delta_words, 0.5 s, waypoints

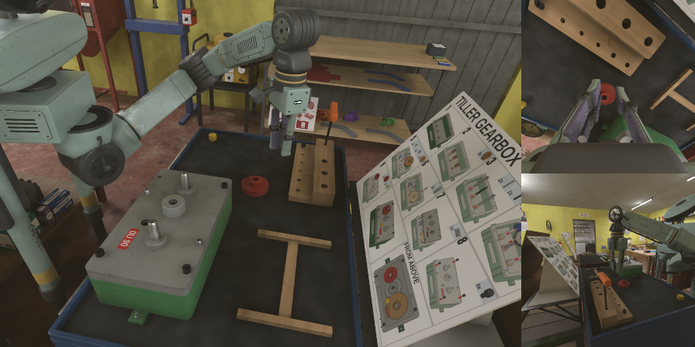R 71 359 623, 0 100 0, 38 0 -92, 24. Base. Camera 480, 3 58 81, 100 -6 0

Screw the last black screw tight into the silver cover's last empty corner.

R right 56 down 10 away 115 ccw 35 B500500500
